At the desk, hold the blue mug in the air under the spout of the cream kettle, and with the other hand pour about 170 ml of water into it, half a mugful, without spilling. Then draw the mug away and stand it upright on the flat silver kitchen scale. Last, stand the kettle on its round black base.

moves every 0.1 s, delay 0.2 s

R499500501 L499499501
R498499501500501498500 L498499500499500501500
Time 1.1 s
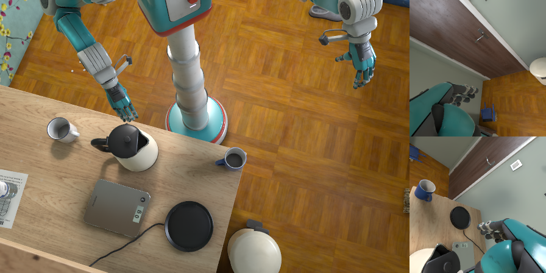C576 R444696323500600500550500413063t510492581i514569582m503570583r492570580l481569568e405662382 L581665333500600500450500587063t510508581i514431582m503430583r492430580l481431568e555656390

R495497501500501496500 L496499499498501504500
R491494501500503492500 L492500496497501508500
R486490500499505487500t500501500i500499500m500499500r500499500l500499500e501494514 L488499493495502512500
R482488500499506483500e506497517 L485499491494503515500
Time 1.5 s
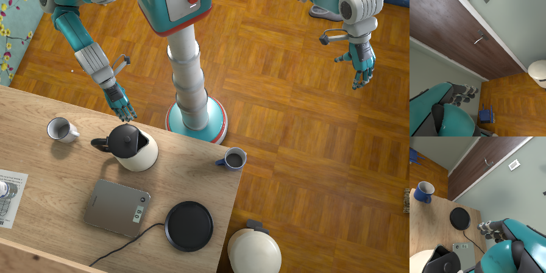C576 R443695323504600500549498413063t510492581i514569582m503570583r492570580l481569568e404661383 L580665332496600499451499587063t510508581i514431582m503430583r492430580l481431568e555657390

R480488500499506482500m500499500e509501516 L484499489493503516500
R480487499498507482500l500499501e512505513 L484499489493503517500
R481487499498507482500m500499500r500499500e514510509 L484500489493503518500
R481487499499507481500e512510505 L484500489493503518500
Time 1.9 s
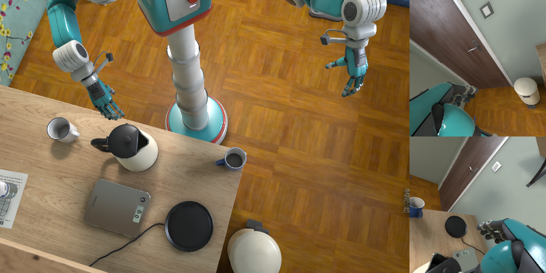C576 R437690322527596498539487409063t510493581i514568582m503569583r492569580l481568568e406660389 L573664327474596490455497589063t510508581i514431582m503430583r492430580l481431568e553657387

R481487500499507481500t500501501i500499501m500499500 L483500488493502517500
R481487500498506481500 L483499489493502517500
R481488500498506481500m500499500r500499500 L483500489493503517500
R481488500499507481500 L483500489493503517500
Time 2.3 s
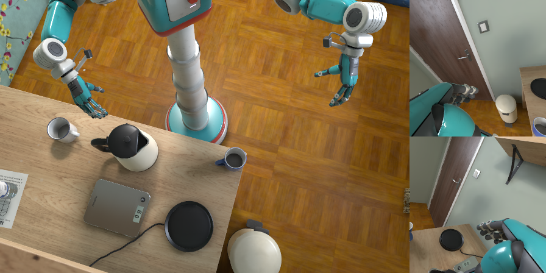C576 R429685321552585492524477406063t510493582i514568582m503568583r492568580l482567569e411663392 L566664321450585482459495591063t510508581i514431582m503430583r492430580l481431568e551659383

R482488500499507482500t500501500i500499500m500499500 L484500489493503517500
R482489500499506482500t500505501i500498501m500498500 L484500489493503517500
R482489500499506481500t500501500i500499500m500499500r500499500 L484500489493503518500
R482488500499507481500 L483501489493503518500
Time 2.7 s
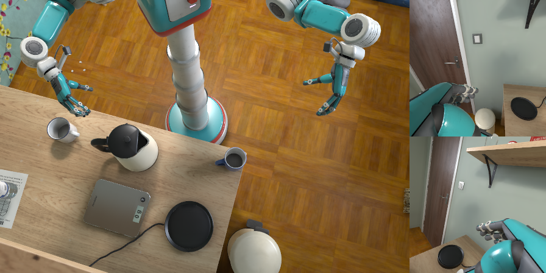C576 R423680320570570486510471405062t510495582i514567583m503567583r492567580l482566569e411664392 L560664316432570477464495593063t510508581i514431582m503430583r492430580l481431568e547660379

R482488500499507482500 L483501489493503517500
R482488501499507482500 L483501489493503517500
R483489501499506481500i500499500m500499500r500499500l500499500 L483500489493503517500
R483489500499506481500t500501500 L484500490494502516500e494499494
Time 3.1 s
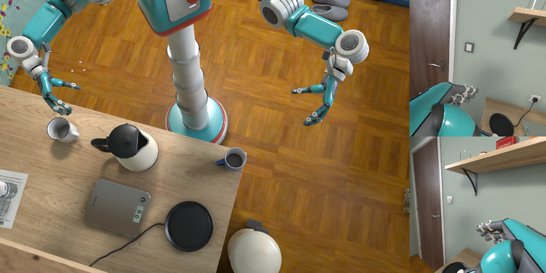C576 R415675319584549477492470405060t510496582i514566583m503566583r492567580l482566569e412665390 L552664311416548474469497595063t510508581i514431582m503430583r492430580l481431568e543661376

R483488500499507482500r500499500l500501500 L486501491495502514500
R483488500499507482500l500499501 L490501494496501511500
R484489501499507482500m500499500r500499500l500499501 L494500497497501507500
R484488501498507482500 L497499499498501503500
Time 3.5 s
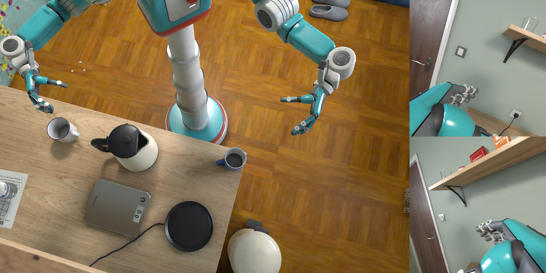C576 R407668318592521467473474407058t510497582i514565583m503565583r492566580l481566569e412667388 L545664305406522475474499596063t510508581i514431582m503430583r492430580l481431568e540661373

R484488501498507481500t500501500m500499500r500499500 L499499501
R484488500499506481500t500505501i500498500m500499500
R484489500499506482500t500501500i500499500r500499500
R484489500499507482500t500504500i500499500m500499500e505507495
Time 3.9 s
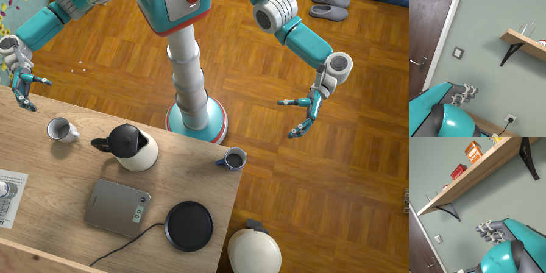C576 R400663318591495458458482411057t510498582i514565583m503564583r492565580l482565570e412668386 L544664304405518475475500597063t510508581i514431582m503430583r492430580l481431568e539660371

R485488501499507482500t500499500l500499500e507509494
R486488501499506483500t500499500
R488490501499505485500
R490492501499505488500e505505496
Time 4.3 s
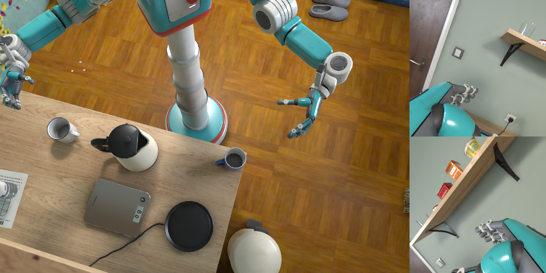C576 R393658317582472450446494416053t510500583i514563583m503564583r492564580l482564570e414670384 L543664304405518475475500597063t510508581i514431582m503430583r492430580l481431568e539661371

R494494501499503492500e505506494
R497497501499501496500
hold
hold
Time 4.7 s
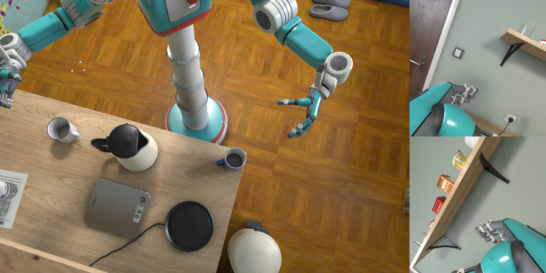C576 R389655316573459446442502419054t510499582i514563583m503563583r492564580l482564570e416672383 L544664304405518475474500597063t510508581i514431582m503430583r492430580l481431568e539661371

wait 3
R501499503 L500499504
R501499504
L501499503
hold
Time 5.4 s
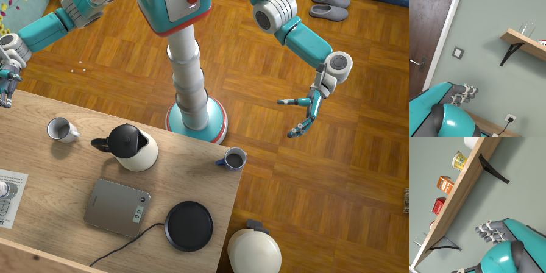C576 R389654316573459446442502419054t510499582i514563583m503563583r492564580l482564570e416672382 L543664304405518475475500597063t510508581i514431582m503430583r492430580l481431568e539661371

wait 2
Lt500502500i500497499m500499500
Lt500507497i500491496m500494498r500497499l500499499
Lt500512493i500489493m500488493r500492496l499495497
Lt500514490i500484488m500487491r500486491l499491493
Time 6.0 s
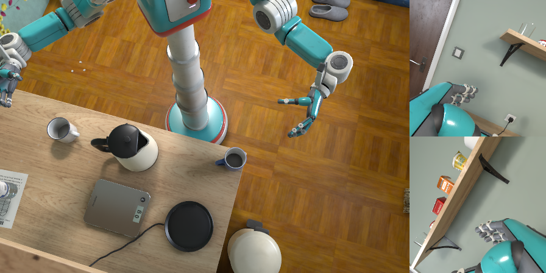C576 R389654317573459446442502419054t510499582i514563583m503563583r492564580l482564570e416672383 L544664304405518475475500597063t510509581i514429582m503430583r492430580l481431568e539661371

Lt499511491i500489491m500488490r500486490l498487488
Li500494494m500492494l499491491
Lt500502498i500497496r500495496
Lt501501499i500498497r500498498
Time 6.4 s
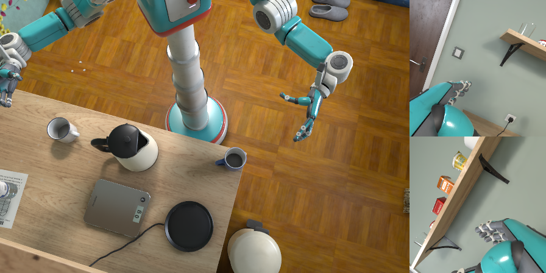C576 R389654317573459446442502419054t510499582i514563583m503563583r492564580l482564570e416672383 L544664304405518475475500597063t509523571i514415573m503415573r492415571l480422560e539661371

Li500497497l500498497
Li500498497
Li500498497l499498497
Li500498497
Li500498497
Li500498497
Li501498497l500498497
Li501498497
Li500498497
Li500498497
Li500498497
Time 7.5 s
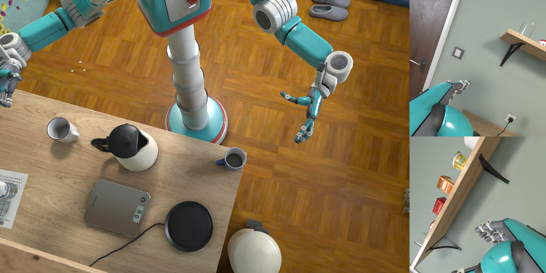C576 R389654317573459446442502419054t510499582i514563583m503563583r492564580l482564570e416672383 L544664304405518475475500597063t510525570i514414572m503412571r492412568l480418556e539661371

Li500499497
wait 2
Li500499499
R501501502 L500501502
R501503502e502506498 L500503502e500504500
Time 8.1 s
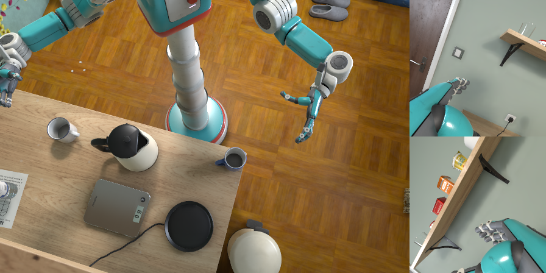C576 R389654317573459446442502419054t510499582i514563583m503563583r492564580l482564570e416672383 L544664304405518475475500597063t510525570i514413570m503412571r492412568l480418555e539661371

R500507501e503511497 L500507502l500499499e500508500
R500510501e503514497 L500510502e500511500
R500513502e503516497 L500513502e500514499
R500517502e503520497 L500517502e500518499
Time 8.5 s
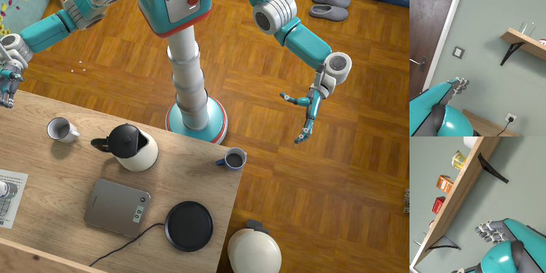C576 R389656317573459446442502419054t510499582i514563583m503563583r492564580l482564570e416674382 L544666305405518475474500597063t510525570i514412570m503412571r492412568l480417555e539663372

R500520502e502523497 L500520502e500521499
R501522501e502524497 L500522502e500522499
R501525501e503524497 L501525502e500522499
R500527502e503524496 L501527502e500522500
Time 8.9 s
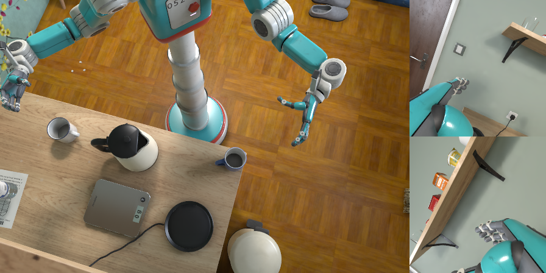C576 R389664317573459446442502419054t510499582i514563583m503563583r492564580l482564570e417682381 L544673305405518475474500597063t510525570i514412570m503412571r492412568l480417554e539670371

R500525502e503524497 L500525502e500522500
R500521502e502523498 L500521502e500522500
R500521502e502523499 L500521502e500522499
R500521502e502523499 L500521502e500522499
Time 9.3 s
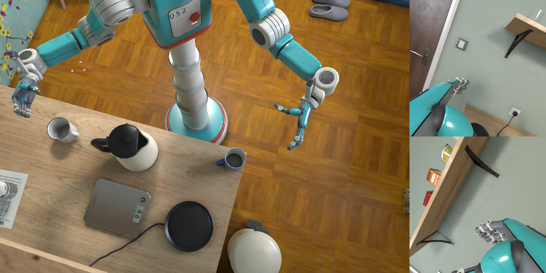C576 R389675317573458446442502419054t510499582i514563583m503563583r492564580l482564570e418693379 L544684305405518475474500597063t510525570i514412570m503412571r492412568l480417554e539680371

R501521501e502523498 L500521502e500522500
R501521501e502522498 L500522502e501522500
R500520502e501522499 L500521502e500521500
R500521502e501522499 L500521502e500521499
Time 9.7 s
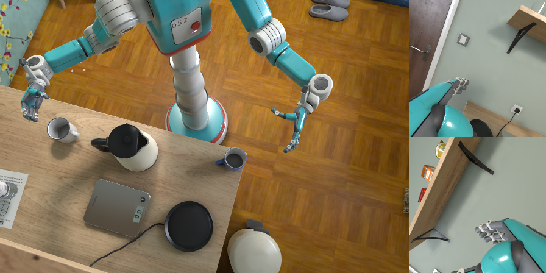C576 R389684317573458446441502419054t510499582i514563583m503563583r492564580l482564570e419702379 L544693305405518475475500597063t510525570i514412570m503412571r492412568l480417554e539690371

R500520501e501522499 L500520502e500521499
R500520501e501522499 L500519502e500522499
R500521502e502523499 L500521502e500522499
R500521502e502523499 L500521502e501522499
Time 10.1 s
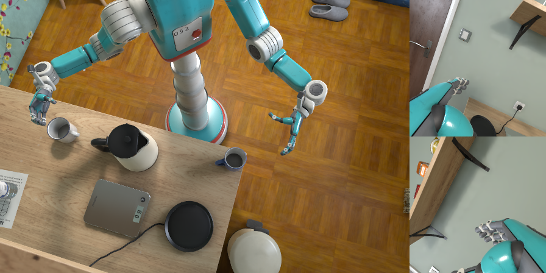C576 R389693317573458446442502419054t510499582i514563583m503563583r492564580l482564570e419712378 L544703305405518475475500597063t510525570i514412570m503412571r492412568l480417554e539699371

R501522501e502523498 L501522502e501522500
R501521501500500500500e502522498 L501521502e501522499
R500520502e501522499 L500520502e500522499
R500521502e501522499 L500521502e500522499
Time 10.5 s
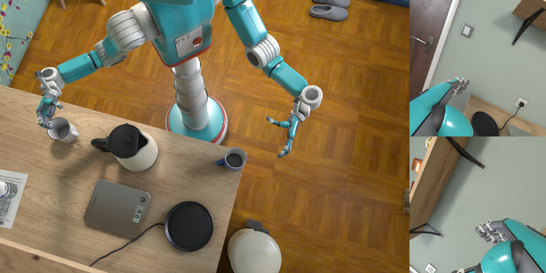C576 R389703317573459446441502419054t510499582i514563583m503563583r492564580l482564570e419721377 L544712305405518475475500597063t510525570i514412570m503412571r492412568l480417554e539709371

R500521501e501522498 L500521501e501522499
R500520501e501522499 L500520501e501522499
R501520502e502522499 L500521502e500523500
R501520502e502522499 L500521502e500523500
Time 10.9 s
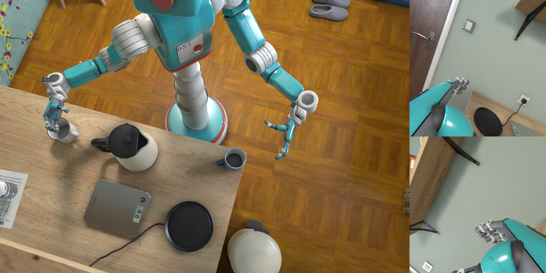C576 R389712317573459446441502419054t510499582i514563583m503563583r492564580l482564570e420730377 L544721305405518475475500597063t510525570i514412570m503412571r492412568l480417554e539719371

R500521501e501522498 L500521502500500501500e500522499
R500522501e501522498 L500521502e501522499
R500520501e501522498 L500520501e501522499
R500520502e501522498 L500520501e501523499
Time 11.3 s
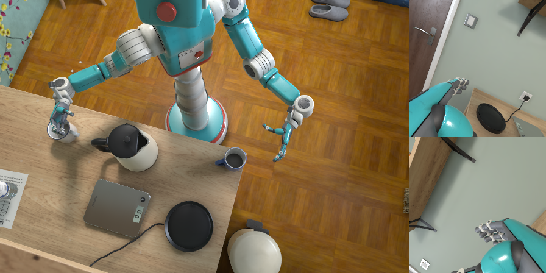C576 R389721317573459446441502419054t510499582i514563583m503563583r492564580l482564570e420740376 L544730305405517475474500597063t510525570i514412570m503412571r492412568l480417554e539729371

R500522502e502522498 L500522502e500523499
R500522501e502522498 L500521502e500523499
R501521501e502522498 L500521502e501523499
R501520501e501522499 L500520502e501523499
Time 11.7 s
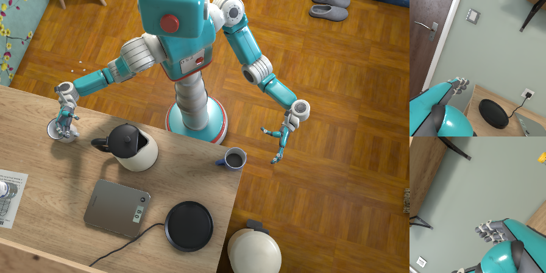C576 R389730317573459446441502419054t510499582i514563583m503563583r492564580l482564570e420749376 L544740305405517475474500597063t510525570i514412570m503412571r492412568l480417554e539739371

R500521502e501522498 L500521501e501523499
R500521502e501522498 L500521501e501523499
R500520501e501522498 L500520502e501523500
R500521501e502522498 L500521502e501523500
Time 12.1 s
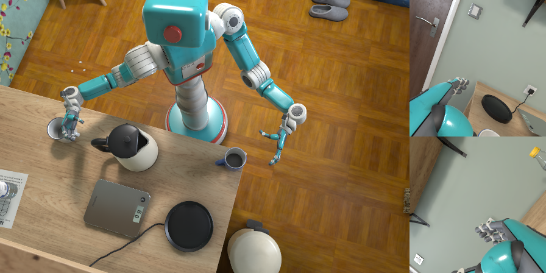C576 R389739317573459446441502419054t510499582i514563583m503563583r492564580l482564570e421758375 L544749305405517475475500597063t510525570i514412570m503412571r492412568l480417554e539750371

R500521501e502522497 L500521502e501523499
R500518501e501522498 L501518501e501522499
R500515502e501521499 L500515501e502522499
R500512502e501517499 L500511502e501518499
